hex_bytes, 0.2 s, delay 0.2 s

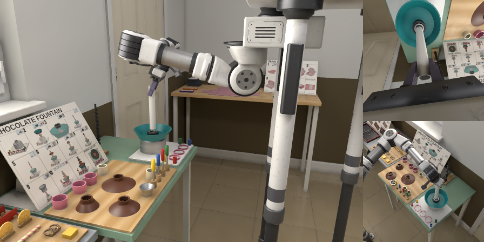R -138 270 1334, -41 91 6, -14 0 -99, 27. Base. Camera 562, 0 29 96, 100 0 0

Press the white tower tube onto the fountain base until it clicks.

81D7F7857800800800DEF800800800
